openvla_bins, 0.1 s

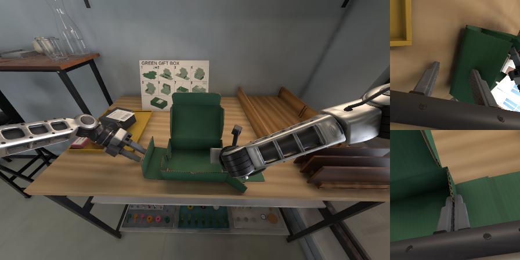R 109 93 516, 4 9 100, 100 4 -4, 2. L -214 101 516, 72 55 42, 69 -53 -50, 52. Base. Head 0 40. Camera 449, 0 -76 -64

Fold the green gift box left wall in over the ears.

128 128 128 128 128 128 0 138 127 126 127 134 121 120 128 128 128 128 128
